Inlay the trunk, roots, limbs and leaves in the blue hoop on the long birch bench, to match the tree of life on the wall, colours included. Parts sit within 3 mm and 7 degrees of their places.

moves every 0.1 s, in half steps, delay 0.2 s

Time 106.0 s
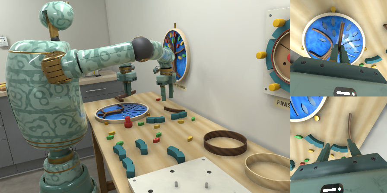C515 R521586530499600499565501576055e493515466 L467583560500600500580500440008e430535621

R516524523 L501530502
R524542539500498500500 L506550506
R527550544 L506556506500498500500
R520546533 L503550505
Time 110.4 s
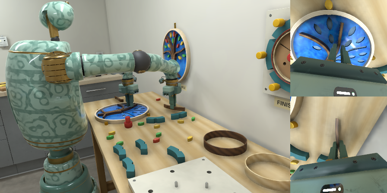C515 R528599540500600499566501575008e490524481 L467597561500600500580500440014e428544621

R448470509500562500500 L473470564500470500500
R437486511498576501500 L468486577501464502500
R431494513500582500500 L467496583501460502500
R430498514500586500500 L466498586500458500500
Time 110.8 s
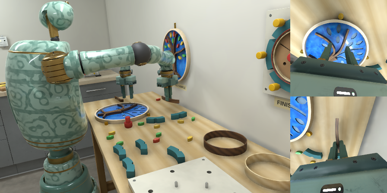C515 R520590541500600499588500548008e491519477 L463588571500600500589499454042e419537630

R430500511501586502500 L466500586500460500500
R430500511501586502500 L464500587502460499500
R430500511500584500500 L465500584503460501500
R430500511500584500500 L465498584501460502500
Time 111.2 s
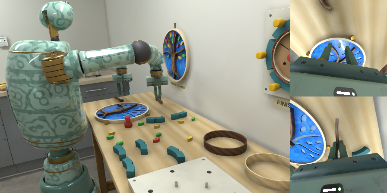C515 R505590544499600499599500489008e491518475 L456588589500600500598499482042e403535640

R430500514500586500500 L465500584500458500500
R431500513500586500500 L465506584500460500500
R428500512500586500500 L465514581500462500500
R432506510500584500500 L473528567501468502500
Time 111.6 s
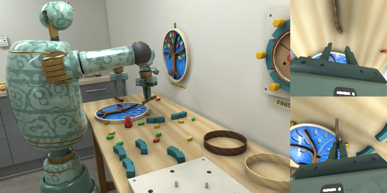C515 R491590546500600499575500434008e491520477 L449588606501600500599499512042e386533645

R435512510501580502500 L479536551503474501500
R446524510501570502500e496540515 L487536531
R458530506500552500500 L495526513500494500500
R475530502500532500500 L499514503
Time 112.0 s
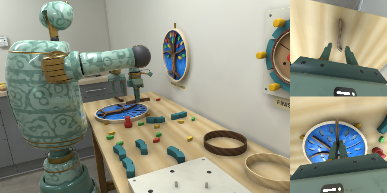C515 R477592549499600500527500404008e490525479 L444594619500600501594500533042e377534646

R489522502500514500500
R496512501
L499498498
R500500500500500500500
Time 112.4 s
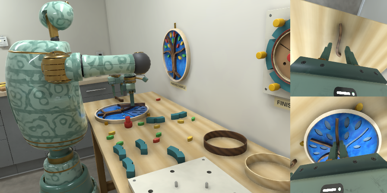C515 R472597550499600499507499400008e489530481 L444597620500600500594500534042e377534646

hold
hold
R499498498
hold
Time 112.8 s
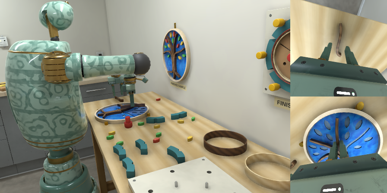C515 R472597550499600499507499400008e489530481 L444597620500600500594500534042e377534646

hold
L499500498500500500482
R503502501 L499510498
R504504499500502500500 L499518498
R503510501 L497522499
R500514500 L498522501
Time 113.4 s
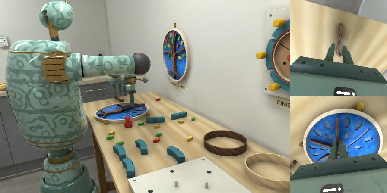C515 R473598550499600499506499400008e489530481 L444599620500600500594500534024e377535646

R497518499 L499520498
R496518501 L500516500
R496520501 L499512498
R497520499502500499500 L500510500
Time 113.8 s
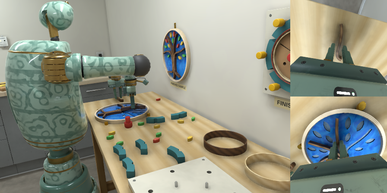C515 R473601550499600499506499400008e489533481 L444603620500600500594500534024e378537646

R499512498
hold
hold
R500500500500500500510 L497498499500500500476
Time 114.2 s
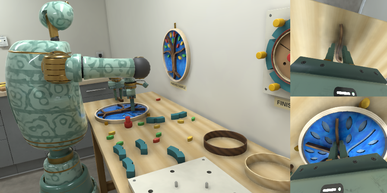C515 R472604550500600500506500400008e489534481 L444605620500600500594500534024e378537646

R499500498500500500506
hold
L500500500
R500484500 L500484500
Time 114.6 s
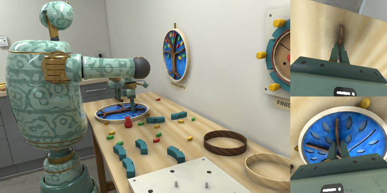C515 R472604550499600500506500400014e489534481 L443604620500600500594500534008e378537646

R500458500 L500458500
R501436494 L501434494502506499500
R503426483500498500500 L503424483500514500500
R509436463498494501534 L509436467500530500500
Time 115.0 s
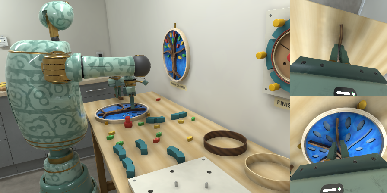C515 R473597550500600500506500400014e490530480 L444597620501600500594499533008e377535646

R517456440498492501500 L516456448500552500500
R524476424500490500500 L519476432501568502500
R527490412500488500500 L521488421501578502500
R528498406500486500500 L525496418500582500500
